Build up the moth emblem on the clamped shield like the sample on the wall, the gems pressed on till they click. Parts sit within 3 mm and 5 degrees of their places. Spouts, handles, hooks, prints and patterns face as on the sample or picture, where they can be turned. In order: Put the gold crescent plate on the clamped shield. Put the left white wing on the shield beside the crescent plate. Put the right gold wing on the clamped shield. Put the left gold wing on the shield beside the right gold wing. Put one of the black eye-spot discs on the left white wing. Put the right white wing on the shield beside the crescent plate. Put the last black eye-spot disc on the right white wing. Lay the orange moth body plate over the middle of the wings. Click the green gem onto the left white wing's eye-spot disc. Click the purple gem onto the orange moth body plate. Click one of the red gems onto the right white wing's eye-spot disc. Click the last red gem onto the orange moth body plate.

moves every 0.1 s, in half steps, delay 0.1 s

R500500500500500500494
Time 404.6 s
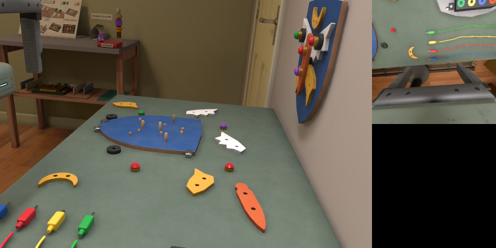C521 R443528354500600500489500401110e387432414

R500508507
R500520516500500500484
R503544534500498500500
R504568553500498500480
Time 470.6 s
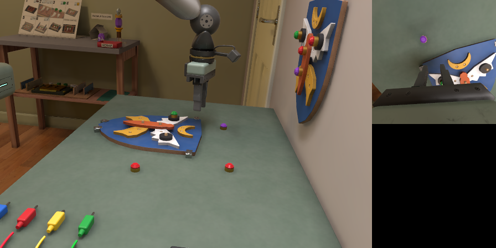C521 R516570466502600499465500406030e431471462

R575516498499490497500
R554522499499492497500
R529528498
R512520500
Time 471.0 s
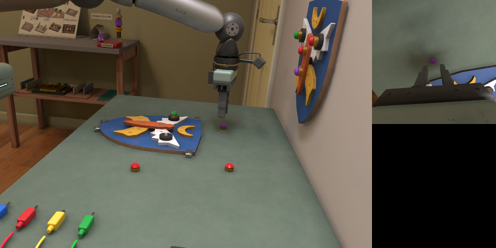C521 R530574465503600499472499404030e440496459

hold
R502502501
hold
hold
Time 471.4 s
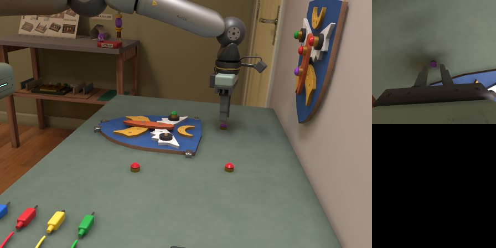C521 R531576465503600499472500404030e440501459

R500506500
R502516501
R502524501
R500526500
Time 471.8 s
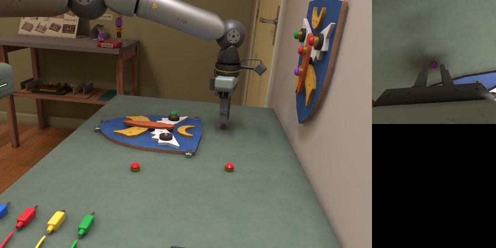C521 R531579465503600499472500404030e441502459

R500522500
R502518501
R502510501500498500500
hold
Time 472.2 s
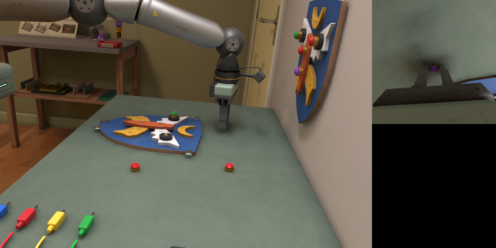C521 R531583465503600499472500404030e441506458

hold
R500500500500500500470
hold
hold
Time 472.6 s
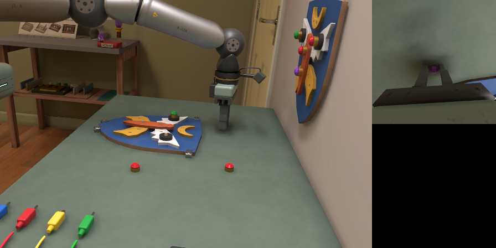C521 R531583465503600499472500404018e441507458

hold
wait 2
R500484500500500500509
R498464499
R484438495
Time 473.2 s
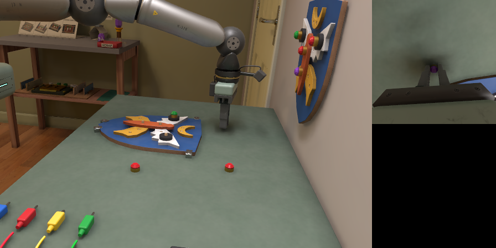C521 R531581465504600499472500404019e441506458

R466426492
R443438487
R425466482
R408482475500498500500
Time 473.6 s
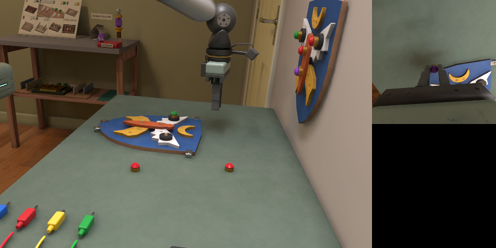C521 R522568463504600499472500404019e436482459

R393490473
R383498471501498503500
R381502470
R384504469
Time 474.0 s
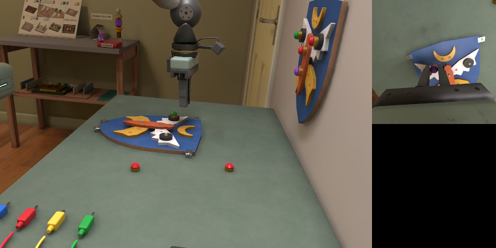C521 R499566457505600499474500403019e424457458

R389506472
R409510477499498502500
R441516486
R471518495
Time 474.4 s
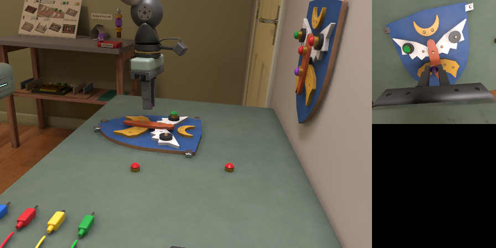C521 R478567452505600499475500403019e413444455

R490510497
R498502499
R500500500
hold
R500504500500500500507
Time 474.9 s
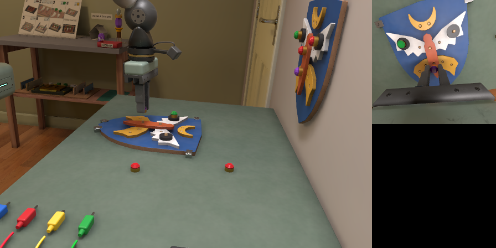C521 R475569451504600499475500403019e412443454

R500512500
R502520501
R502526501
R500524500
